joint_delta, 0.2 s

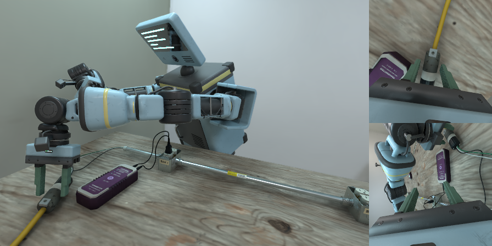R joints 105 17 -55 82 -75 70 35, 549 62 213, -5 85 -53, 38 -47 -79, 64. L joints 123 17 -104 48 -93 85 88, 700 238 48, 14 22 -97, 84 -55 0, 50. Torso joints 405. Base. Camera 699 784 379, -58 -77 -27, -81 58 7

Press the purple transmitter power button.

L529535506581497508509460 B500500500
